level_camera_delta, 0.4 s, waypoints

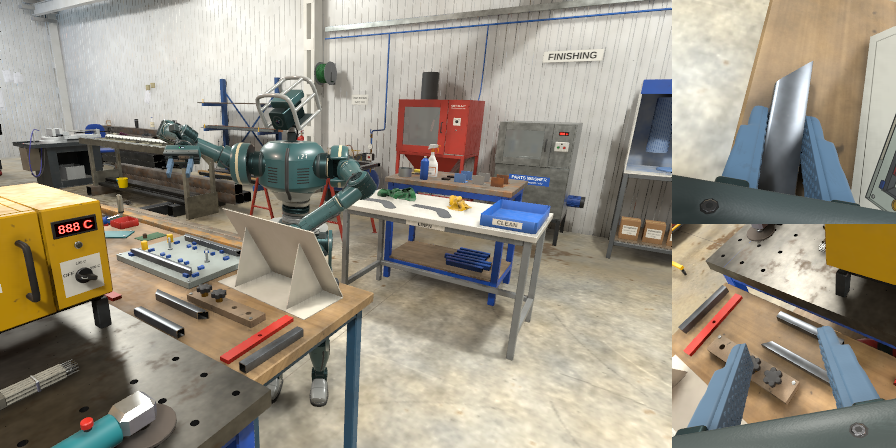R -508 223 1319, 12 52 -85, -99 0 -14, 49. L -19 600 1355, 60 70 -40, -55 0 -83, 25. Base. Camera 619, 1 28 96, 100 -2 0

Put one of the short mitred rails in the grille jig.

R500500500 L498428501500502501475 B500500500
